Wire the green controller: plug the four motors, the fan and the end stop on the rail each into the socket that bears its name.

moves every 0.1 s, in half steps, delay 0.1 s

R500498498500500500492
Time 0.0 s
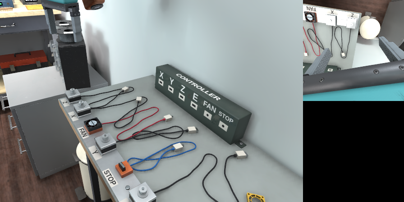C533 R431555417500600500418500557110

R505500495
R514502488502502498490
R532508474502504496500
R550514458505506495492
R569520446507510493500
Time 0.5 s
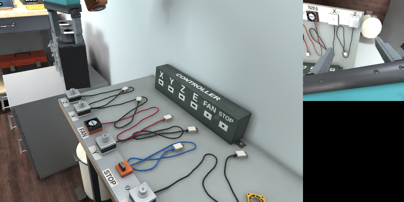C533 R436557413502600501419501559086

R585524436507514491492
R593528431509516489500
R596528429510516487492
R594528427512518485500
R594528427512518485492
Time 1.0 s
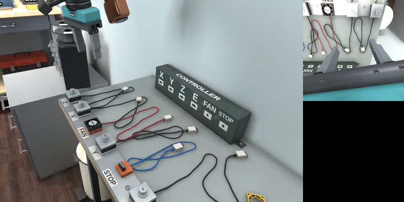C533 R455563400509599507426502567070

R596530427512520485500
R596530429510520485492
R596532429510520483500
R594532429512520483492
R594536429512520483500
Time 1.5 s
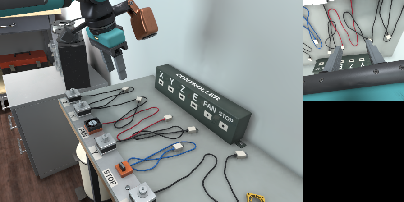C533 R477570384521597514437502578046

R591538431512520485492
R593544433510518485500
R591546433510518487492
R589552433508516487500
R585556436507514489500
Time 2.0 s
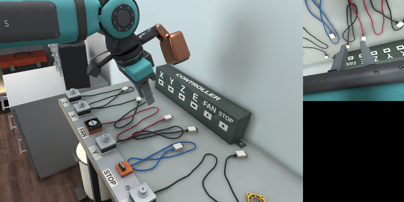C533 R499580369533593519450500587030

R578558441505510491500
R569556448
R553546460
R536534472
R518518484
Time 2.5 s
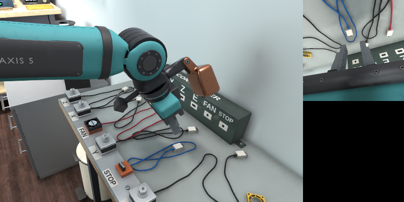C533 R516594357538590520455499589030

hold
hold
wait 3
R498496500
R496494499
hold
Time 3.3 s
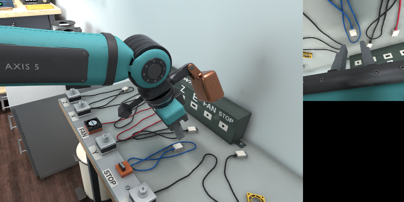C533 R517594356538590520455500589030

hold
hold
R500508500
R502520502
R505542505500500498500
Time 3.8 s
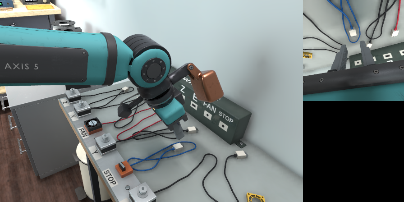C533 R517595356538590520455500589030

R509556507
R509558505
R505548505500500498500
R502534502
R500520500
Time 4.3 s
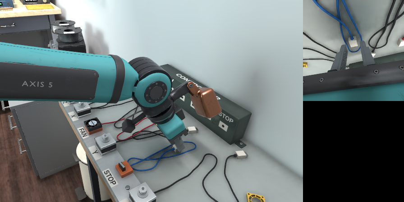C533 R519608357540590520455500589030

R500510500
hold
hold
R498496498500500500470
hold
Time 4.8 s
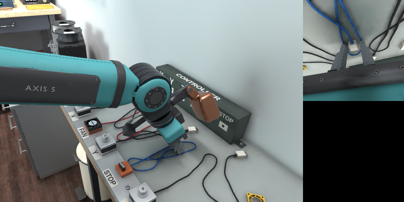C533 R519609357540590520455500589029

hold
R498498500
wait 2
R500488500
R506478501
R520460505502498498500
R535450509502496498500
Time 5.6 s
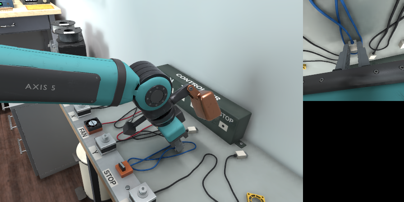C533 R520607358540590520455500589017

R559450515502492498500
R576464522501488496500
R590482525502486496500
R590490525502486496500
R574496523502490496500
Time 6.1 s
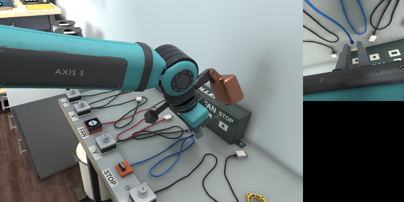C533 R536599362539589524448500585017

R556500521501492496500
R536500517500496498500
R523500513
R511500507
hold
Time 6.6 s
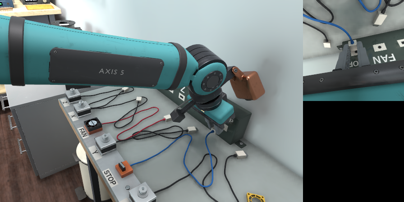C533 R547600367539588526444500583017

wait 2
R498496502
R501496504502500498500
R505496507
R509498507
R509498507500500498500
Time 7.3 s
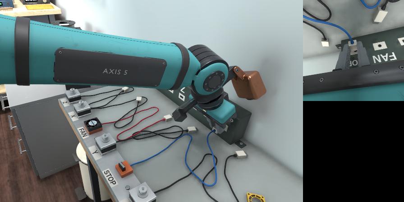C533 R548599368540588527444500583017

R509498507
R509496507
R513498510
R515498510
R517498510
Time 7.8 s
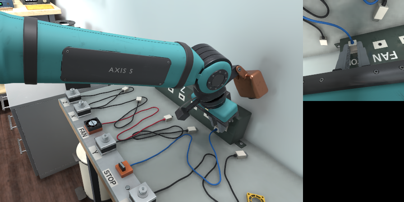C533 R549600369539588526444500583017

R519498512
hold
R498498500500500500500
R500498500502500498500
hold
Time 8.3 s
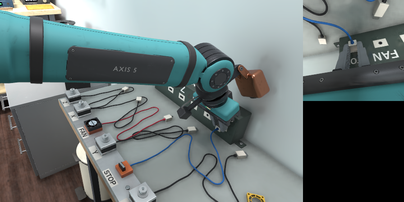C533 R550600369538589526444500583017

R500498500
hold
hold
R500498500503500494500
R498498498503500494513
hold
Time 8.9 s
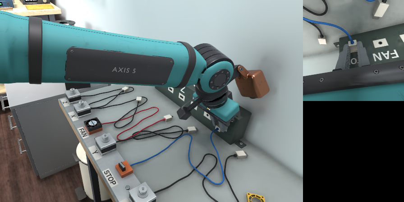C533 R550600369540588527444500583030

hold
R496496499500500500500
R494494499
R492488497
R489480495500502500500
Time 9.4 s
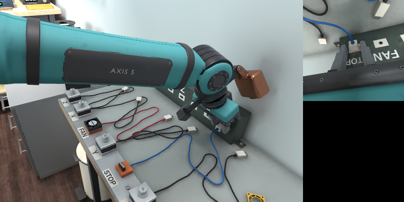C533 R550599369540587528444500583030

R479468493500508500500
R466462496500516500500
R453468504498524502500
R444482515498530502500
R442494525498534504500
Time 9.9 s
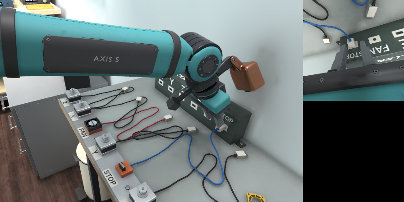C533 R544593369542588523453500588030

R442502527499536504500
R446504525499532504500
R449504524500528502500
R459504519498520502500
R470502514498512502500
